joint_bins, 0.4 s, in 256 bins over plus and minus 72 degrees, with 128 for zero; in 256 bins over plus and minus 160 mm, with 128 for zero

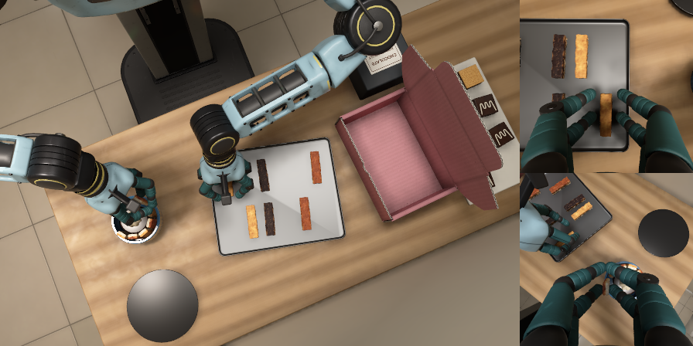R joints 86 67 -96 131 -109 60 -60, 433 -156 139, 32 28 -90, 61 -79 -3, 0, tips 19 -7 130, 19 6 130, -19 10 132, -19 -12 132. L joints 66 22 -91 103 -133 79 -18, 451 -1 35, 33 -8 -94, -23 -97 0, 27, tips 19 22 131, 19 -22 131, -19 -22 131, -19 22 131. Torso joints 751. Base. Camera 572 14 1060, -12 6 -99, 36 93 1

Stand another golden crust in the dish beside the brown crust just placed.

125 128 127 126 126 125 127 0 128 128 128 128 128 128 128 128 128 128 128 128 127 128 127 127 127 127 128 42 128 124 128 128 132 128 128 132 128 128 125 128 128 128 128 128
